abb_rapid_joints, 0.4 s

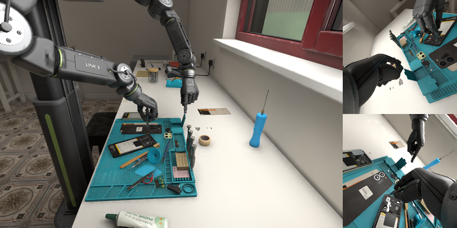R joints -17 41 -43 109 -10 -40 50, 279 -163 832, -5 4 -100, 96 27 -4, 3, tips 12 32 104, 20 47 106, 5 48 105, -8 34 52, -18 34 47. L joints 61 4 -122 57 123 -18 -55, 434 -71 842, -6 0 -100, -13 99 1, 0, tips 28 -65 79, 24 -89 104, 5 -33 54, -8 -32 49, -18 -31 46. Torso joints 925. Base. Camera 324 -808 1180, 6 89 -45, 100 -6 2
T_ROB_R: MoveAbsJ [-17.0,41.5,-43.1,109.5,-9.9,-39.9,50.3], vmax, fine, tool0;
T_ROB_R: g_MoveTo 3.0;
T_ROB_R: Set_thumb [12.4,31.5,103.9];
T_ROB_R: Set_index [20.1,46.6,105.6];
T_ROB_R: Set_middle [5.5,47.6,105.2];
T_ROB_R: Set_ring [-7.9,34.5,51.7];
T_ROB_R: Set_little [-18.2,33.5,46.7];
T_ROB_L: MoveAbsJ [60.8,4.2,-121.8,57.4,123.1,-17.5,-54.9], vmax, fine, tool0;
T_ROB_L: g_MoveTo 0.0;
T_ROB_L: Set_thumb [27.7,-65.2,79.1];
T_ROB_L: Set_index [23.6,-89.1,104.2];
T_ROB_L: Set_middle [4.6,-33.4,53.7];
T_ROB_L: Set_ring [-7.9,-31.7,49.4];
T_ROB_L: Set_little [-18.2,-31.3,46.2];
Set_torso [924.5];
Set_base [0.0,0.0,0.0];

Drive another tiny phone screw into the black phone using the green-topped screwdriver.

T_ROB_R: MoveAbsJ [0.1,52.0,-61.1,106.8,9.9,-27.8,29.4], vmax, fine, tool0;
T_ROB_R: g_MoveTo 0.0;
T_ROB_R: Set_thumb [13.0,35.6,102.7];
T_ROB_R: Set_index [20.2,44.8,105.5];
T_ROB_R: Set_middle [5.4,46.4,104.9];
T_ROB_R: Set_ring [-8.0,34.5,51.6];
T_ROB_R: Set_little [-18.0,33.6,46.7];
T_ROB_L: MoveAbsJ [60.7,4.2,-121.7,57.3,123.1,-17.6,-55.0], vmax, fine, tool0;
T_ROB_L: Set_thumb [27.7,-65.3,78.9];
T_ROB_L: Set_index [24.0,-92.3,102.3];
T_ROB_L: Set_middle [4.6,-33.4,53.6];
T_ROB_L: Set_ring [-7.9,-31.8,49.3];
T_ROB_L: Set_little [-18.1,-31.3,46.1];
Set_base [0.0,-0.1,0.0];
